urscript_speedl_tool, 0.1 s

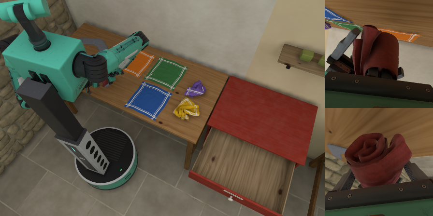R -524 1480 1175, -68 72 9, 39 47 -79, 102. L -512 1472 1190, 75 33 57, -62 7 78, 5. Base. Camera 2385, -3 85 52, 100 4 0

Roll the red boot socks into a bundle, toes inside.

speedl(in_tool([0.026, -0.003, 0.009, 0.00, 0.00, 0.00]), a=5) # right
rq_move(25) # right
speedl(in_tool([0.000, 0.000, 0.000, 0.00, 0.00, 0.00]), a=5) # left
rq_move(255) # left
set_base([0.000, 0.000, 0.00])
